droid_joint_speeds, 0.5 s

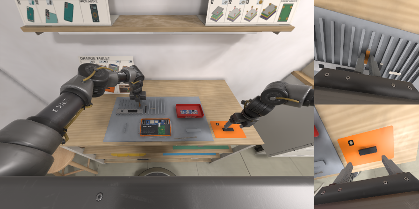R joints 98 66 -124 109 -64 -5 -50, 415 -472 80, 0 0 -100, 1 -100 0, 86. L joints 84 2 -122 48 -61 15 -37, 635 136 24, 1 0 -100, 1 -100 0, 14. Torso joints 780. Base. Head 0 52. Camera 125 0 668, 61 0 -79, 0 -100 0

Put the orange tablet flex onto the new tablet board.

[0.00, 0.00, 0.00, 0.00, 0.00, 0.00, 0.00, 0.22, 0.00, 0.00, 0.00, -0.01, 0.00, 0.00, 0.00, 0.93, 0.000, 0.000, 0.000, 0.000, 0.00, 0.00]
